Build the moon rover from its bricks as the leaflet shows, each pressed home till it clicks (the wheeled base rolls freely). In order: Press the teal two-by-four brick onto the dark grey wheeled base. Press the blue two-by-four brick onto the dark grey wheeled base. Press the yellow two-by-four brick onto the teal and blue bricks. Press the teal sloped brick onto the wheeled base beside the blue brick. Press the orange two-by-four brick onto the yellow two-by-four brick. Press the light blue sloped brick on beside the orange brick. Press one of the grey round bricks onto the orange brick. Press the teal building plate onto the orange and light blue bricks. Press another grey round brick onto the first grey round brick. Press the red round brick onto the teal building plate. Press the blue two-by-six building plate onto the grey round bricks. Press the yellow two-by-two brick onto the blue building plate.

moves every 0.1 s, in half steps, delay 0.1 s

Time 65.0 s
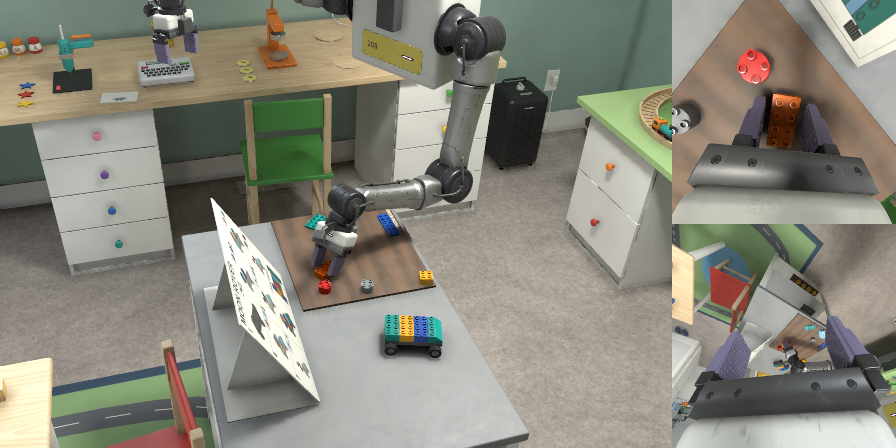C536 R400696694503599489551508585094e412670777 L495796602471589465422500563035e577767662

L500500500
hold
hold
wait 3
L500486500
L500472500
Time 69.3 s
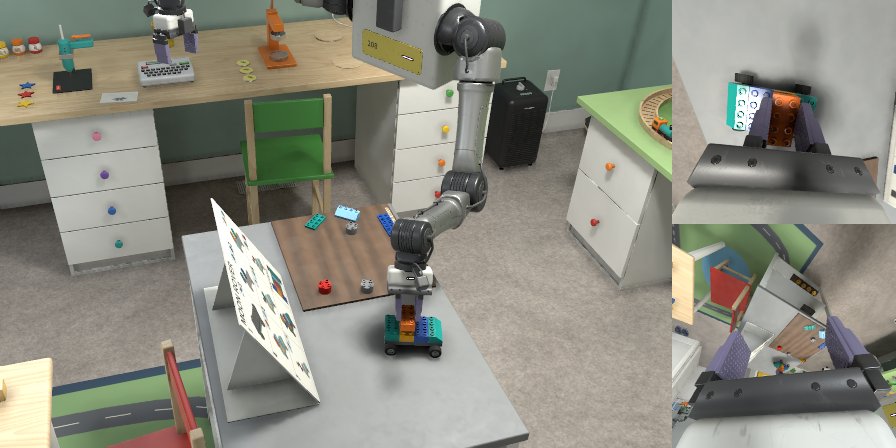C536 R400696694503599489551508585094e412670777 L542783545498589454400500505030e583758635

L500504500
L500504500
L500504500
hold
L501502502
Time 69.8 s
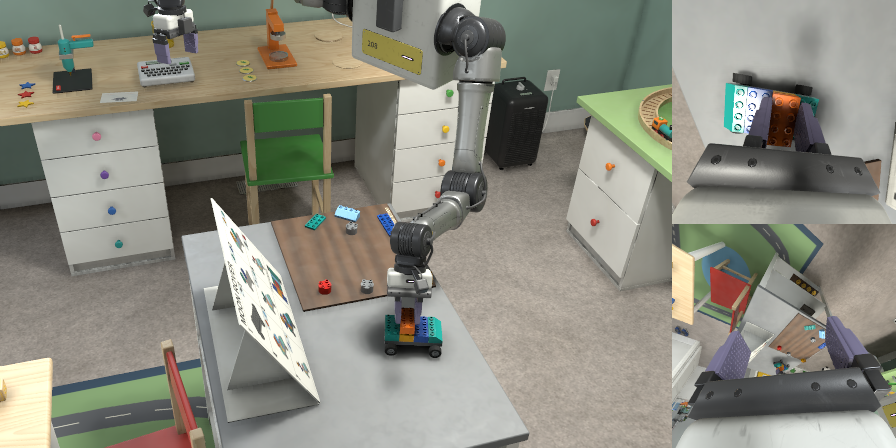C536 R400696694503599489551508585094e412670777 L542784544498589454400500505030e583758635

L500504503
L500504503
hold
hold
L500504500
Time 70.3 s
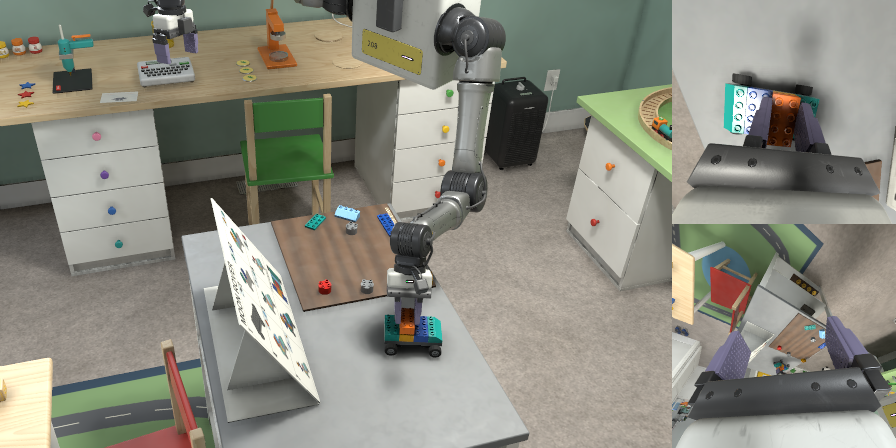C536 R400696694503599489551508585094e412670777 L542785545498589454400500505030e583758636

L500508500
L501512502
L503516503
L502520506502502499500
L504526507
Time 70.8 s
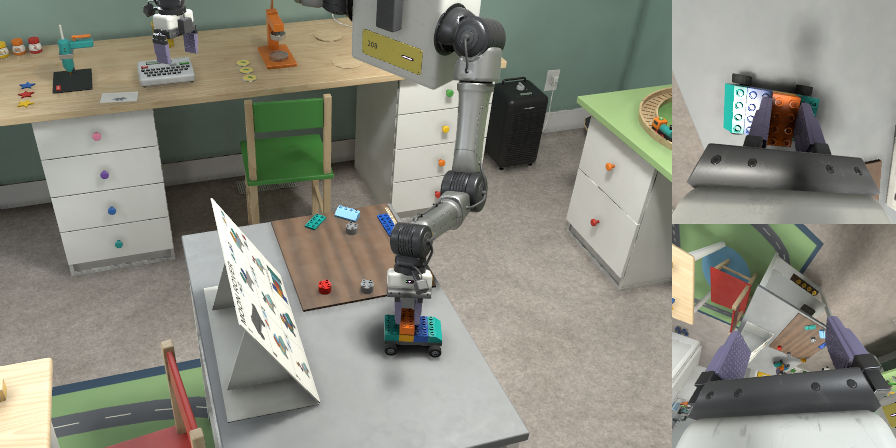C536 R400696693503599489551508585094e412670777 L542785545498589454400500505030e583758636

L504530507
L503532510504500499500
L505534512
hold
hold
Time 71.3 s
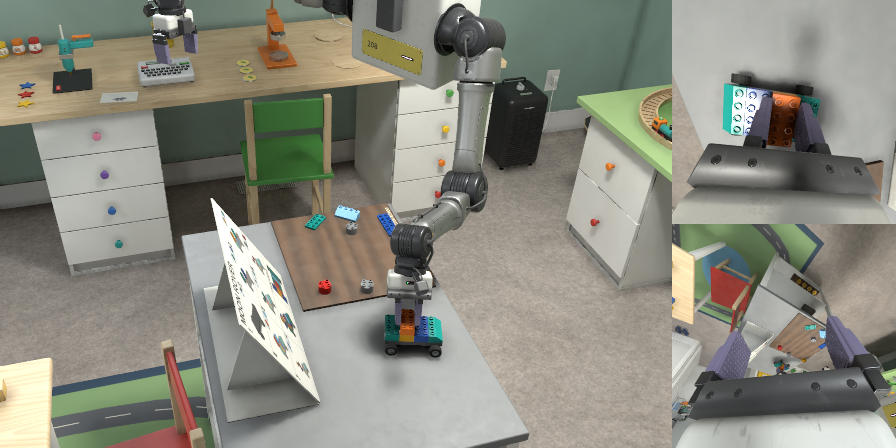C536 R400696693503599489551508585094e412670777 L542786544498589454400500505030e583759636

hold
hold
L502522509502500499500
L501512504
L500506503500500500500
L500500500500500500510
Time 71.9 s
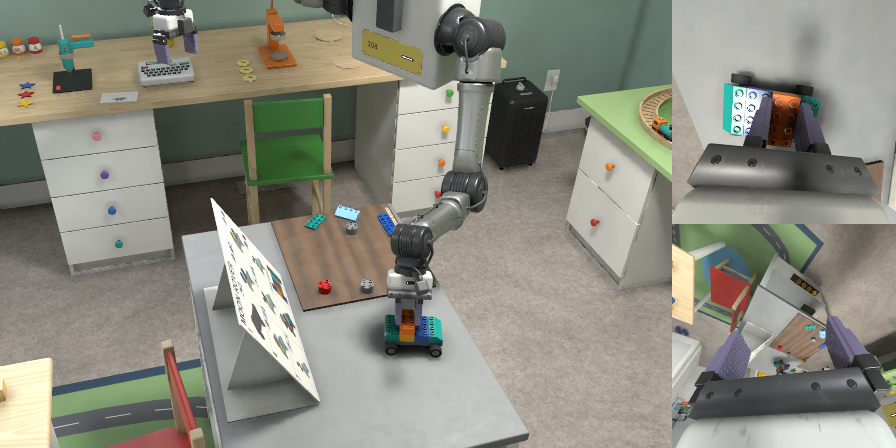C536 R400696694503599489551508585094e412670777 L542786545498589454400500505030e583758636

L500500500500500500508
hold
hold
L500498500
L500488500
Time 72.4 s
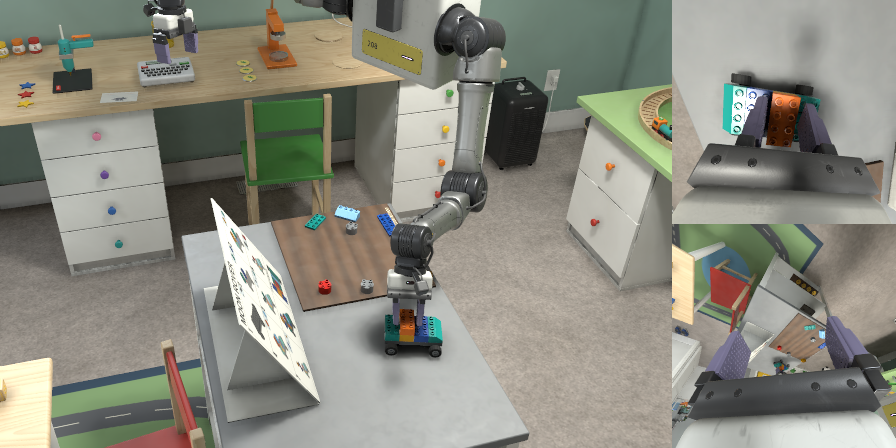C536 R400696694503599489551508585094e412670777 L542785545498589454400500505038e583758636

L500476500
L500464503
L498460513
L490466538502502499500
L484480555e508512522
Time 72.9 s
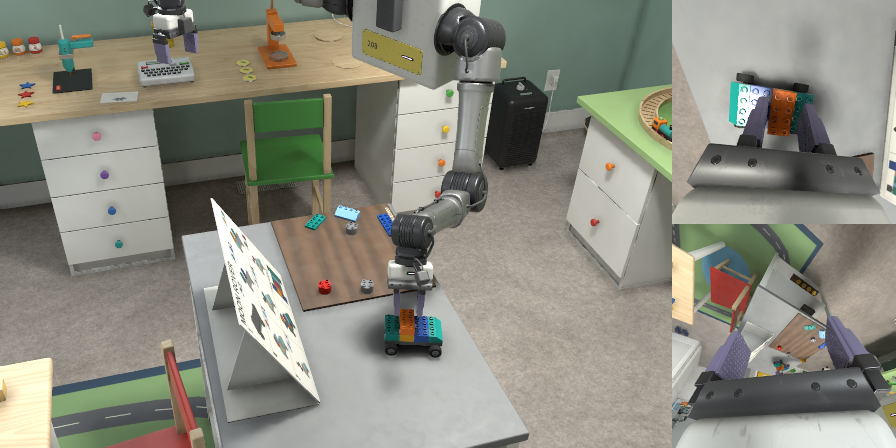C536 R400696694503599489551508585094e412670777 L542777547498589454400500505038e583759637

L488492542503502500500e531504502
Le553488473
Le562476458
Le560470457
Le556468458
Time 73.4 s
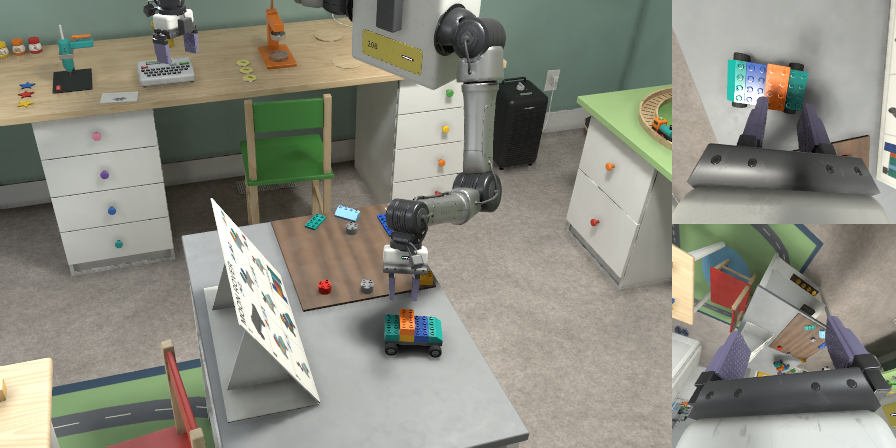C536 R400696694503599489551508585094e412670777 L540775553497589455400500506038e595755631

Le553464455
Le549458456
Le545456457
Le539454456
Le536452456
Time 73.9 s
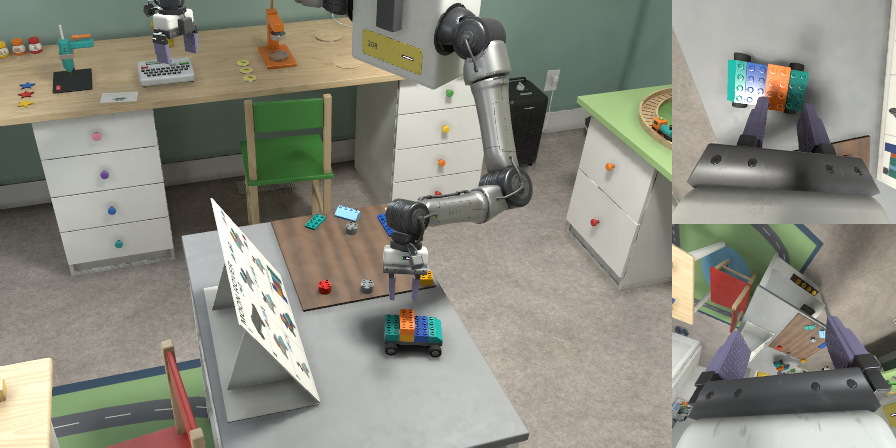C536 R400696694503599489551508585094e412670777 L540776553497589455400500506038e608744619

Le530448458
L500500500e526448460
Le521448463
Le517448464
Le513448466
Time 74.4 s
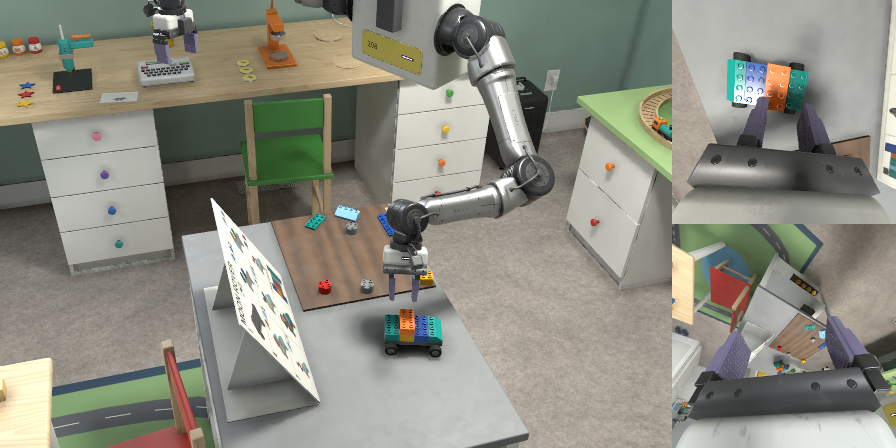C536 R400696694503599489551508585094e412670777 L540776553497589455400500506038e615730609

Le510450468
Le507450471
Le502452472
Le499454474
Le498456476
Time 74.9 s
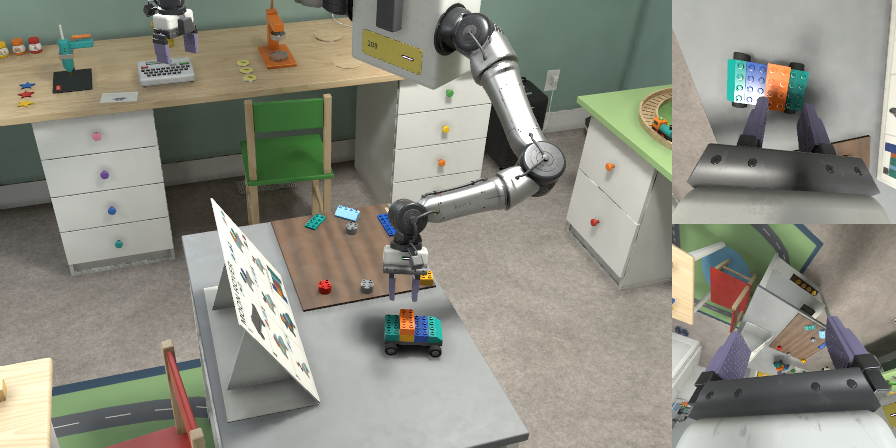C536 R400696694503599489551508585094e412670777 L540776553497589455400500506038e616717601

Le497456479
L501500502e493458480
L500500506502500499539e493460482
L490502540506504500500e497478490
L479504581510508499500e499498498
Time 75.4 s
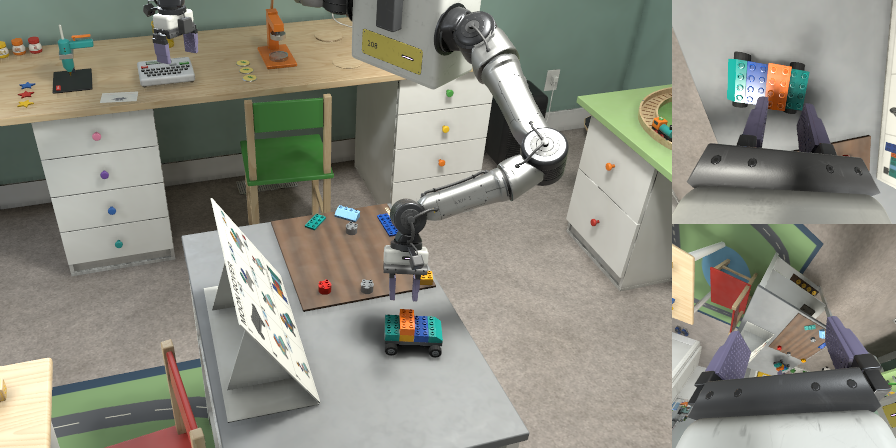C536 R400696694503599489551508585094e412670777 L539776555497590456400500507038e615708596

L475510603513510497500e497510503
L473512607514510498500e490516503
L472510606514510498500e487518503
L472510606513512497500
L472512606513512497500
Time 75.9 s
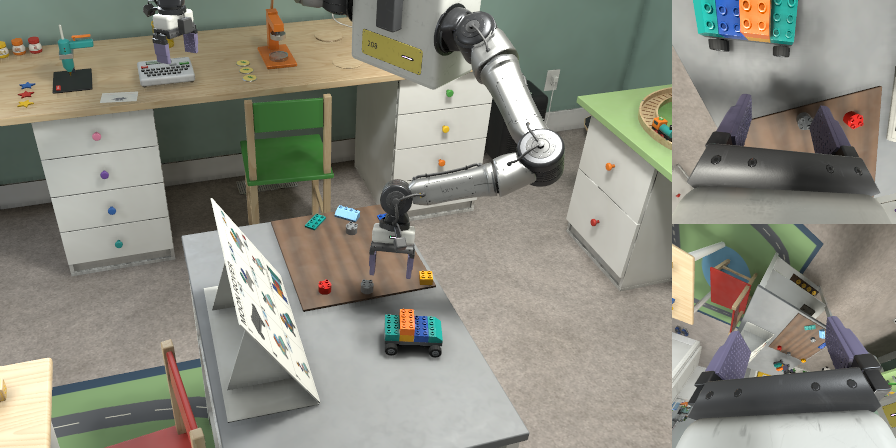C536 R400696694503599489551508585094e412670777 L532778582495594467401500516077e612712597

L473512604514510498500
L473510604513510497500
L473510604513510497500e463528506
L473510604513510497500e458530507
L473510604513512497500e454534511
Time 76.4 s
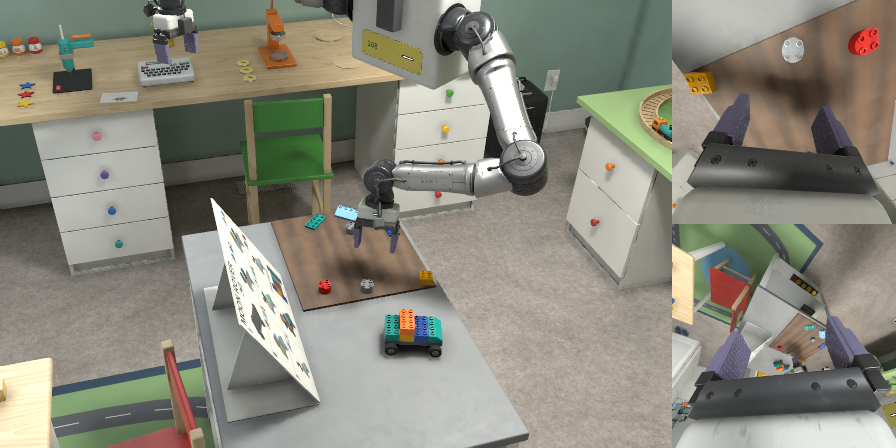C536 R400696694503599489551508585094e412670777 L525781610495598479403500526077e603720599

L475510606513512497500e452538515
L475510606513510497500e447540519
L473510604513510494500e443540522
L473510604513510494500e441542527
L473510604512510495500e439542531
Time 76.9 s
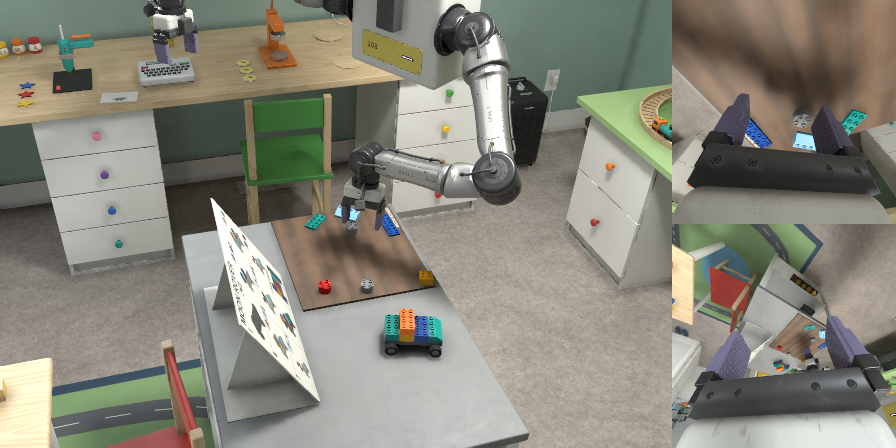C536 R400696694503599489551508585094e412670777 L517784642498600492407501536077e588731604

L476508602512510495500e439540533
L479506586510508497500
L483506570506506498500
L489504549
L492502531503502500500
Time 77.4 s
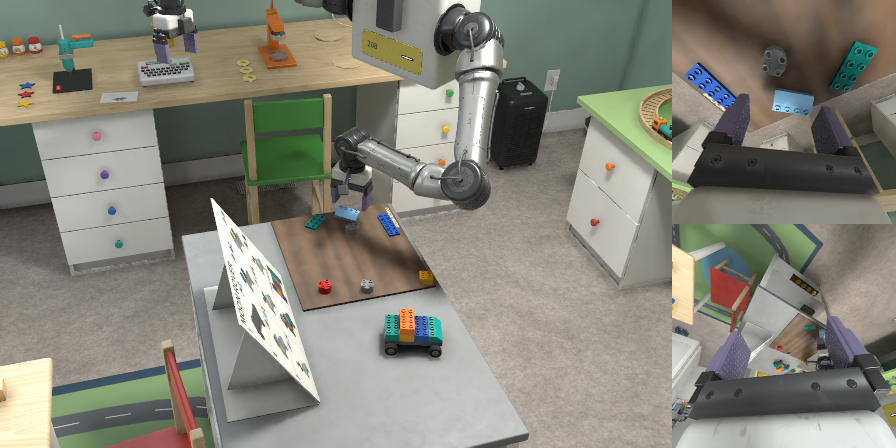C536 R400696694503599489551508585094e412670777 L512785663500600499409501542077e575739613

L495502515
L498502507500500500500
hold
L500500503
hold
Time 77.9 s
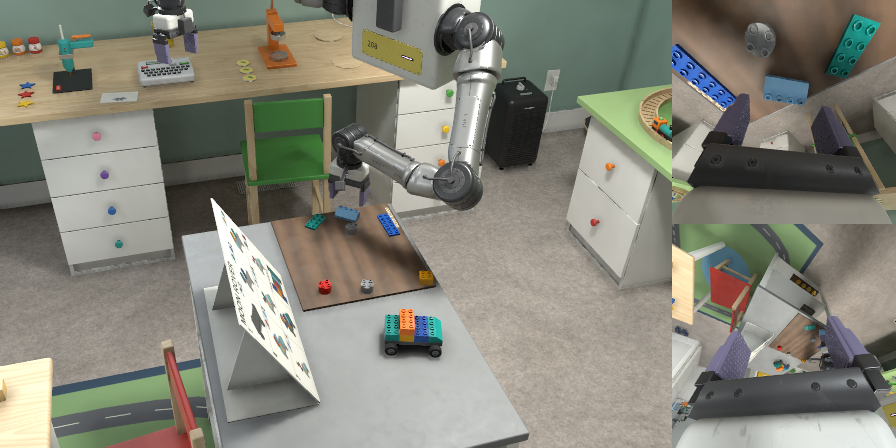C536 R400696694503599489551508585094e412670777 L511786666500600500409500543077e574740614

hold
hold
L497514497
L496528495
L495544494
L494554492
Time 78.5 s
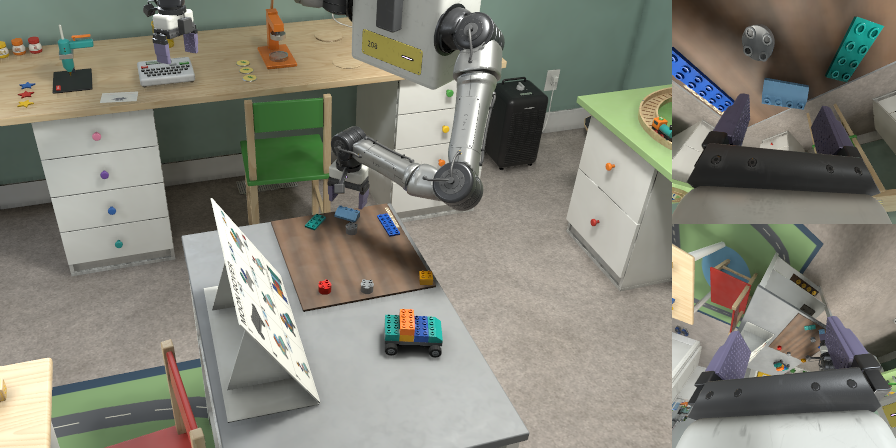C536 R400696694503599489551508585094e412670777 L510790665500600500409500542077e575742615

L495548494e502506506
L499532498
hold
L500504500
hold
